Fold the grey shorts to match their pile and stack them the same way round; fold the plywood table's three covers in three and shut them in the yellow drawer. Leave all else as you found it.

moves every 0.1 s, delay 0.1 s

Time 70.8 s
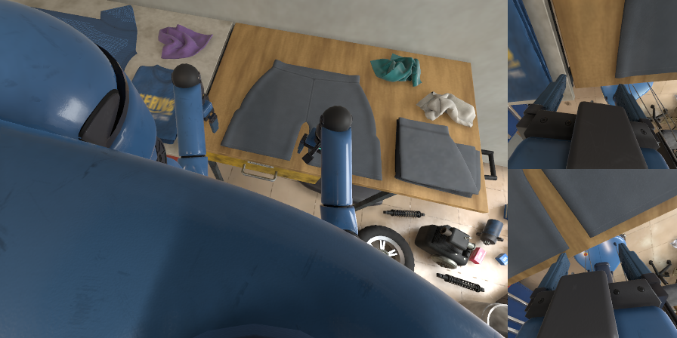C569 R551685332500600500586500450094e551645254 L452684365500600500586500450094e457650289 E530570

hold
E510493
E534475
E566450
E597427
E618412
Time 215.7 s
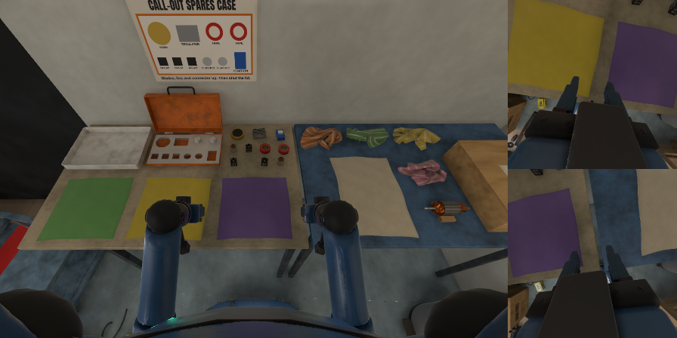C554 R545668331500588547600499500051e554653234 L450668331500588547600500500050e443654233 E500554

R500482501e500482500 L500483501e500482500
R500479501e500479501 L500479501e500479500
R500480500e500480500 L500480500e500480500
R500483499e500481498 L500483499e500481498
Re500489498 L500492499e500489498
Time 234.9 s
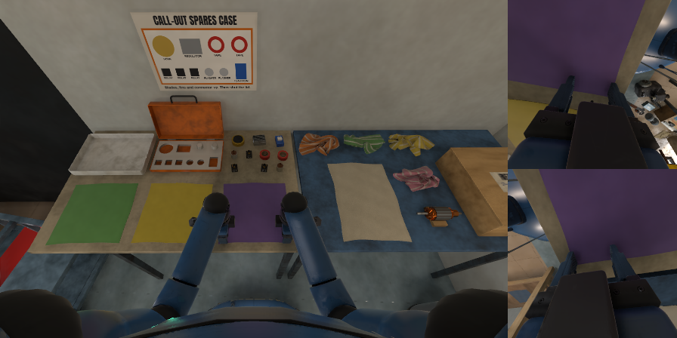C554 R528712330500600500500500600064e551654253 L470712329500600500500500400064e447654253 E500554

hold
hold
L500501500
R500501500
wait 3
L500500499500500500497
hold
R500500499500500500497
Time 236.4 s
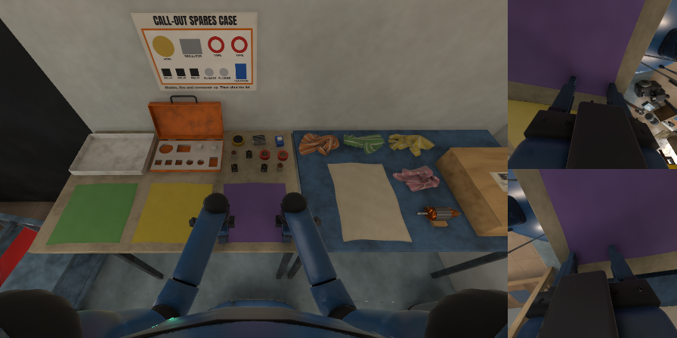C554 R528712330500600500500500600058e551654253 L470712329500600500500500400058e447654253 E500554

R500500500500500500497 L500501500500500500497
hold
L500501500
hold
R500500500500500500497 L500501500500500500497
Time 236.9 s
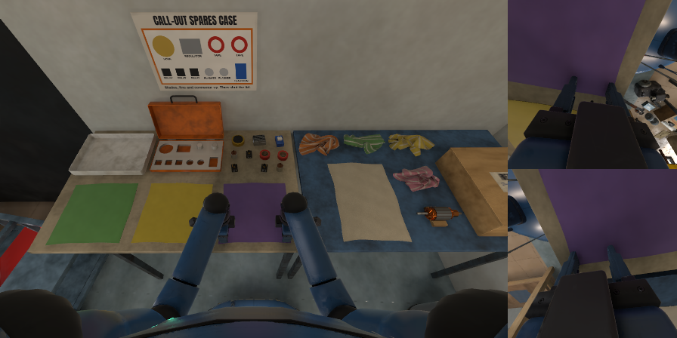C554 R528712329500600500500500600055e551654253 L471712329500600500500500400055e447654253 E500554

hold
R500500500500500500497 L500501500500500500496
hold
R500500500500500500497
hold
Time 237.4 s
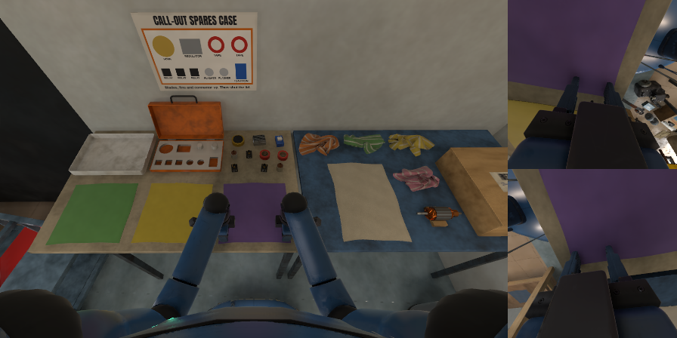C554 R528712330500600500500500600046e551654253 L470712329500600500500500400049e447654253 E500554

R500500500500500500497 L500501500500500500494
hold
R500500500500500500497
hold
hold
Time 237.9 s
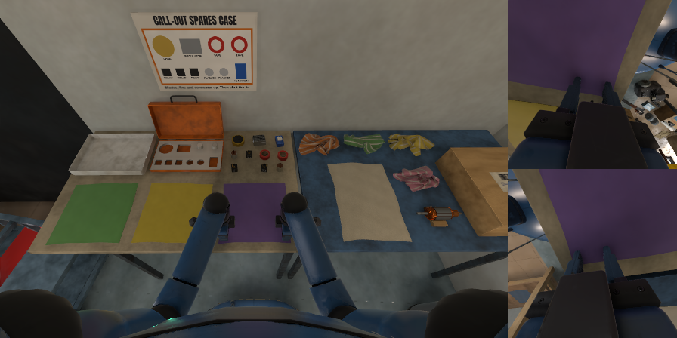C554 R528712329500600500500500600040e551654253 L471712329500600500500500400043e447654253 E500554

hold
R499499500500500500503 L500499500
R499497500500500500506 L499497500500500500503
R499496500 L499496500
R499496499500500500507 L498496499500500500510
R497497498 L497497497
R496499497500500500507 L497499496500500500511
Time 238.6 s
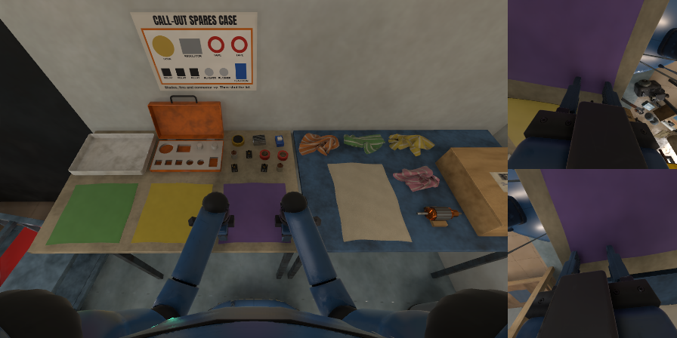C554 R528711329500600500500500600052e551654252 L470711329500600500500500400052e446654252 E500554

R495500496 L496500495
R495500495500500500507 L495500495500500500507
R495500496 L495500496
R496500497 L496500497
hold
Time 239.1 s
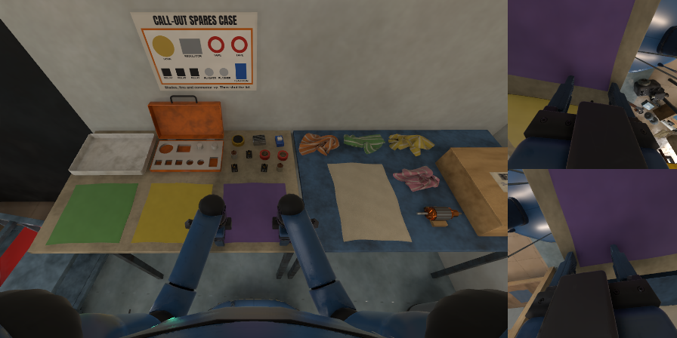C554 R525711327500600500500500600066e551654251 L467711326500600500500500400066e445654249 E500554

L500501499
R500502500
R500503500 L500502500
R500503500 L500503500
R500503500 L500503500
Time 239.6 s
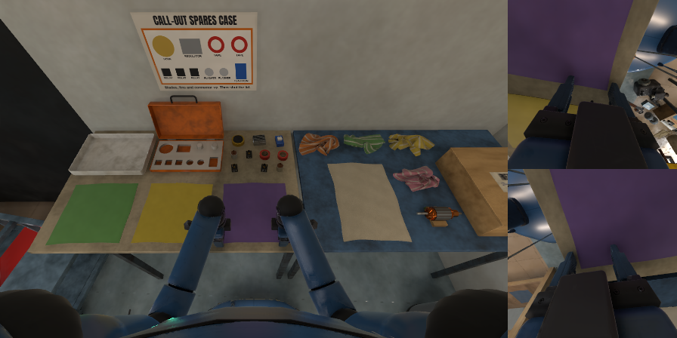C554 R525712327500600500500500600066e551654251 L467712326500600500500500400066e445654249 E500554

R500502500 L500502500
R500501500 L500502500
hold
hold
R500501500500500500497 L500502500500500500497
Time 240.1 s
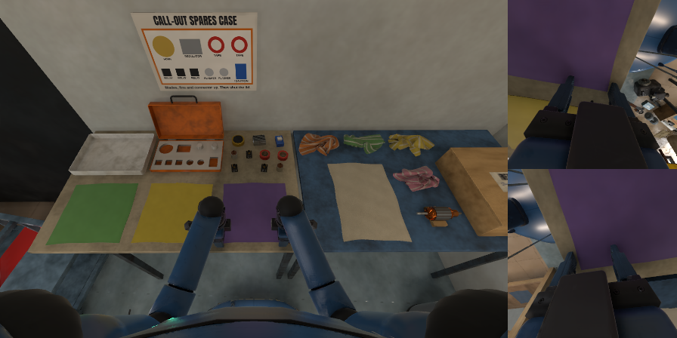C554 R525712327500600500500500600066e551654252 L467712326500600500500500400066e445654249 E500554

hold
R500501500500500500493 L500502500500500500493
hold
hold
R500501500500500500497 L500502500500500500497
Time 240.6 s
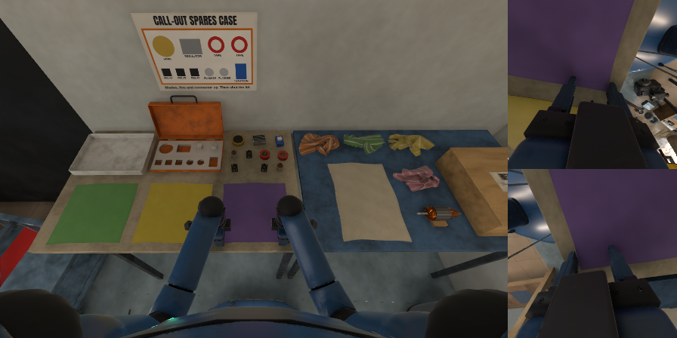C554 R525712327500600500500500600059e551654252 L467712326500600500500500400059e445654249 E500554

hold
R500501500500500500497 L500502501500500500497
hold
R500501500500500500496 L500502500500500500497
hold
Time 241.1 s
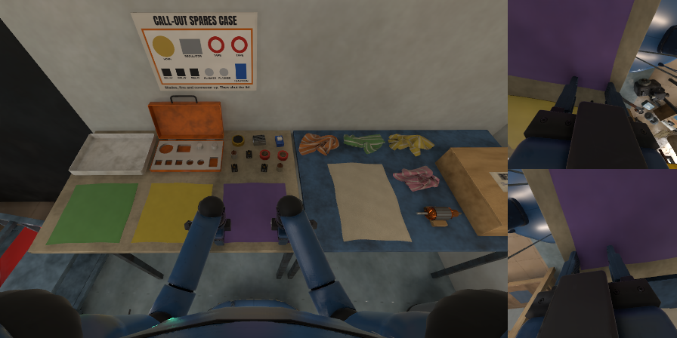C554 R525712327500600500500500600049e551654252 L467712326500600500500500400050e445654250 E500554

hold
R500501501500500500497 L500502500500500500496
hold
R500501501500500500497 L500502501500500500497
hold
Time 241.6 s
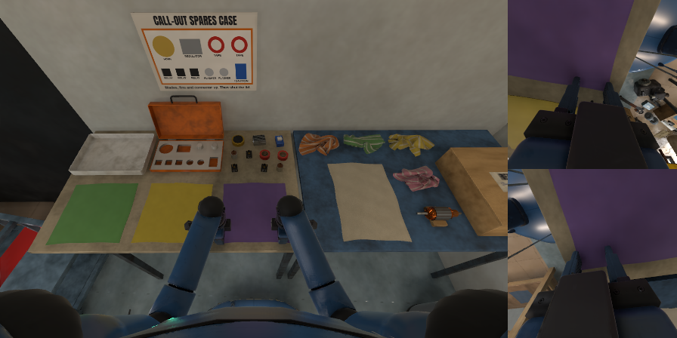C554 R525712327500600500500500600043e551654252 L467712326500600500500500400043e445654250 E500554

R500501500500500500497 L500502501500500500497
hold
hold
R500501501500500500496 L500502501500500500497
hold
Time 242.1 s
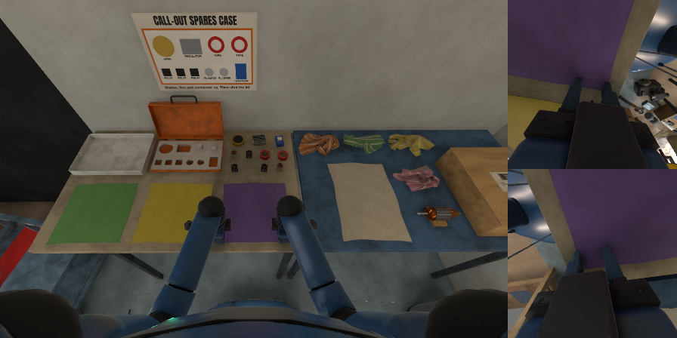C554 R525712327500600500500500600035e551654252 L467712326500600500500500400036e445654250 E500554

hold
hold
R501499500 L500500500
R502497500 L499498500
R503496501 L498496500
R505496500 L498495500
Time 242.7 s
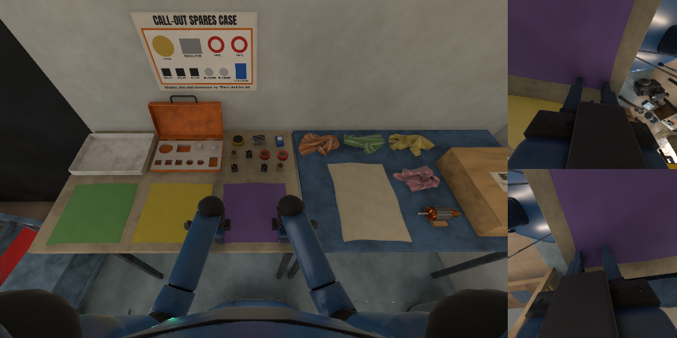C554 R525711327500600500500500600036e551654251 L467711326500600500500500400036e445654249 E500554

R510497499 L495497500
R515498499 L491499500
R521500500 L488499500
R524501500 L486499500
R520500500 L488500500
